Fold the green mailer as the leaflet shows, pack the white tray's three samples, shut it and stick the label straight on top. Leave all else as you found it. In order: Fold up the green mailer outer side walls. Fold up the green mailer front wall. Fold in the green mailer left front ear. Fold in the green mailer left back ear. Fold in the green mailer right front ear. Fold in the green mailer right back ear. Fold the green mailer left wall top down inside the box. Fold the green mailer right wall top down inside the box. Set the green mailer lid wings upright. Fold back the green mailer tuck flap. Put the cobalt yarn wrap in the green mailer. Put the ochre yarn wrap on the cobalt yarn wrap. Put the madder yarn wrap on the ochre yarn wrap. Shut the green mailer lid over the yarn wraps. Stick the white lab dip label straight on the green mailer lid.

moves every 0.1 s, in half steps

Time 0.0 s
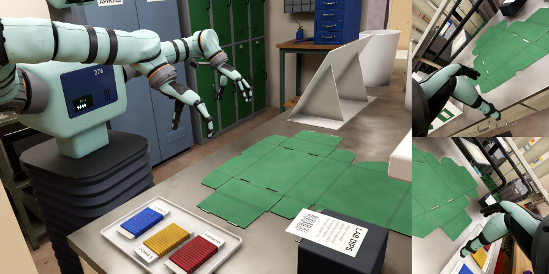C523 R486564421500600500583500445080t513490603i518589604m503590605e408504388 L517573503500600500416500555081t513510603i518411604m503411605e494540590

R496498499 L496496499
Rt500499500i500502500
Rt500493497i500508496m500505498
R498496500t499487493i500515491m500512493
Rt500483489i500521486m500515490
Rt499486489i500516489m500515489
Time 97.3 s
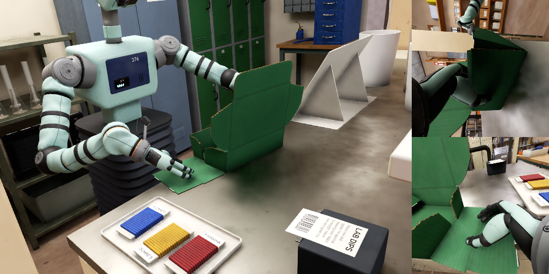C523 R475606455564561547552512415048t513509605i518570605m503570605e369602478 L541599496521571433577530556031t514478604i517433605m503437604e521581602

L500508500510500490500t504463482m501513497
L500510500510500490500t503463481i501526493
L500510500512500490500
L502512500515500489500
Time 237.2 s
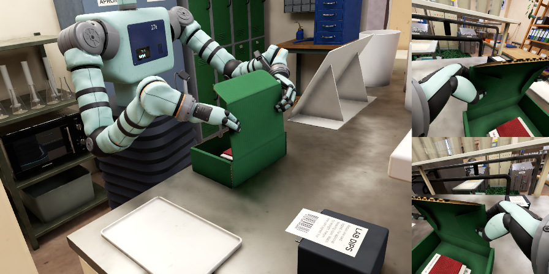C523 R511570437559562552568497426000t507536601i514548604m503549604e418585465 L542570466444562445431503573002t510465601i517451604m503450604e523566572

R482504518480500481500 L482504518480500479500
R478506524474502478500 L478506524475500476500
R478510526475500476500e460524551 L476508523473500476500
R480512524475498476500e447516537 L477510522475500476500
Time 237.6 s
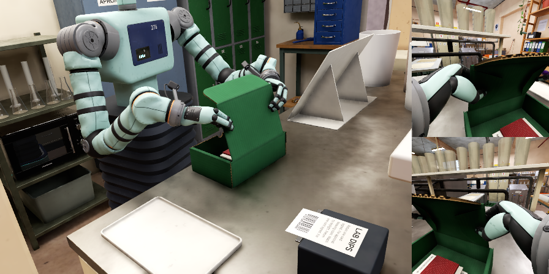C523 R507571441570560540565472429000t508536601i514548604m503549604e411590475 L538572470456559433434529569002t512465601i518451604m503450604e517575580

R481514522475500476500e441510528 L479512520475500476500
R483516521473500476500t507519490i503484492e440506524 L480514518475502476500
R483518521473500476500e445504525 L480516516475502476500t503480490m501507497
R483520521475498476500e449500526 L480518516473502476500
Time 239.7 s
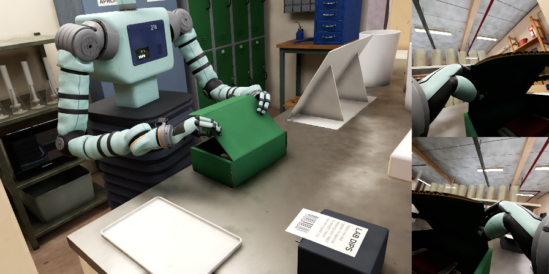C523 R500579448589542519546427450000t510537601i518549604m503550604e387590483 L532579478474540412455575548005t512467602i518449604m504449604e501587591

L504496509t500500499m500499500
L511496515t500501500i500498500m500497500
Rt501521489i492489496m500491496 L515498518t501510501i500491500m500492500
L516498520t501513502i500491501m500493501
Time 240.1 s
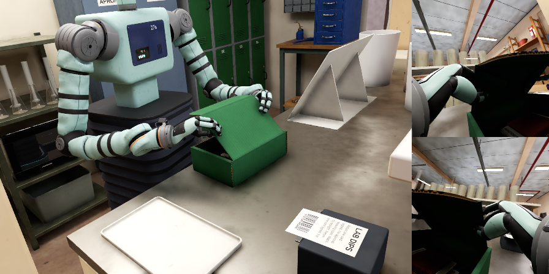C523 R500579448589542519546427450000t512536602i524548605m503548604e387590483 L534579480474540412455575548014t512472603i518446604m504445604e502587593

Ri493488495 L523496524t501514502i500494501
Ri496483492 L531494527t501511501
Rt503519490i497482491 L538494533t501503500m499499500
L540490533502502498500i500498500m499497500
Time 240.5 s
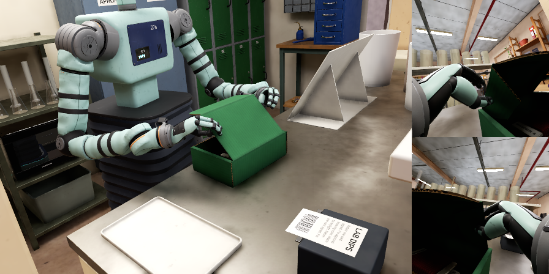C523 R500579448589542519546427450000t511537601i521548605m502549604e387590483 L541578486474541412455575548032t513485604i518440605m504440605e504586596

Ri495484492 L525474524510506502500t500499500i500497500m499496500e557468537
L507460516521512505500t500501500i500497500e587444552
L497454514525512506500t500503500i500496500m500496500e594428549
Ri502480490 L494456509527510506500t500502500m500498500
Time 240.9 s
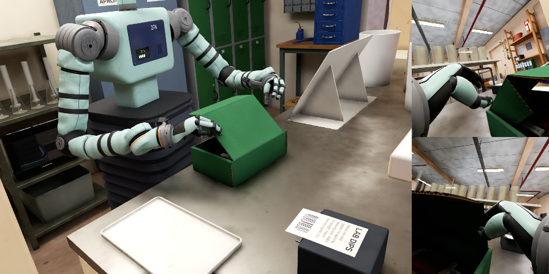C523 R500578449589542519546426450000t510537601i513548604m502549604e387590483 L544572491467551420457567561036t513485604i518436605m503436605e520575605

L489460504527506508500t500505500i500495500m500495500
L482464500527502508500t500502500i500498500m500498500
Rt502520490i500481491 L474468498529496508500t500505500i500495500m500495500
L470472497529492508500t500502500i500498500m500498500e530456494
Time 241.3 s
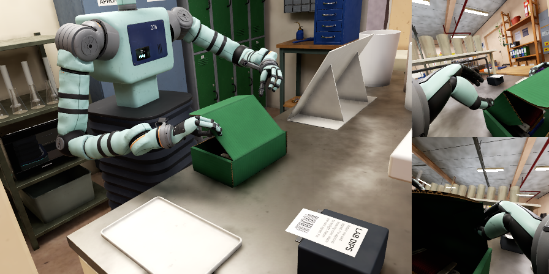C523 R500579448589542519546426450000t511536602i517548604m502549604e387590483 L540565491463565433455550574044t513489604i518432605m503432605e536557609

Ri499482492 L467474493529488508500t500506500i500494500m500494500
Ri498484492 L465476490529484508500t500502500i500498500m500498500
L466478488529482508500t500506500i500495500m500494500
L464482488529482508500t500502500i500498500m500498500
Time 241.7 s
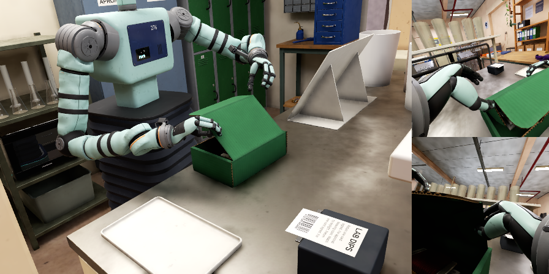C523 R500579448589542519546427450000t511536602i520548605m502549604e387590483 L533561490466576445444530577053t513493604i518428606m503428605e538554603

Rt501521489i497485493 L462484487529482506500t500506500i500494500m500495500
L460484487529482506500t500502500i500498500m500498500
L460486485527482506500t500506500i500495500m500495500
L459488481527480506500t500503500i500498500m500498500
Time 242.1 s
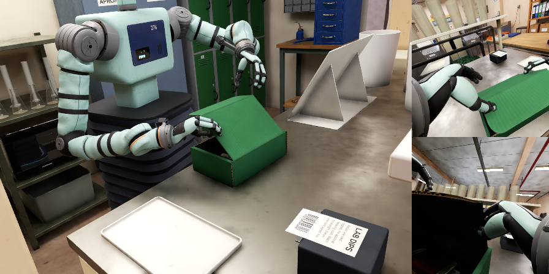C523 R500579448589542519546427450000t511536602i519548605m502549604e387590483 L525559487469585458432511572062t513498604i518423606m503423605e541548591

L454492476527480506500t500506500i500495500m500494500
L447498470528482504500t500503500i500498500m500497500
L444516457520488502500t500504500i500497500m500496500
L446528449510494502500t500502500i500498500
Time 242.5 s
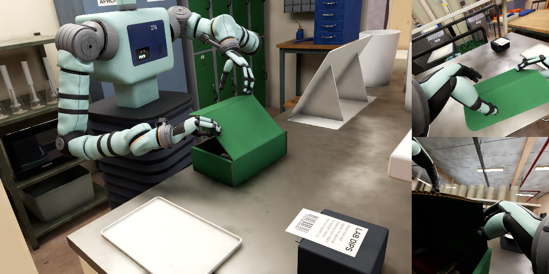C523 R500579448589542519546427450000t511536602i519548605m502549604e387590483 L514560480471591470423496564072t513503604i518419606m503419606e540541573

L464520468
L488504491
hold
hold
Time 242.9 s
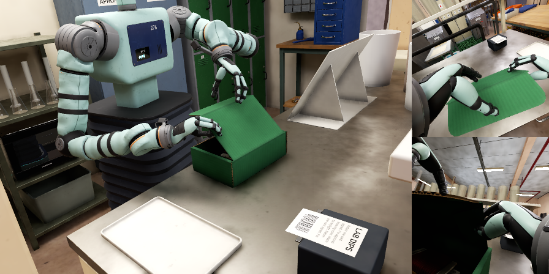C523 R500579448589542519546427450000t511536602i519548605m502549604e387590483 L509563475471591471422495563074t512504604i518417606m503417606e537542567

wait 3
Rt500520489 L499496504
hold
hold
L500498502
hold
Rt502526484i497480489m502488494 L499502504498500498500t500498501
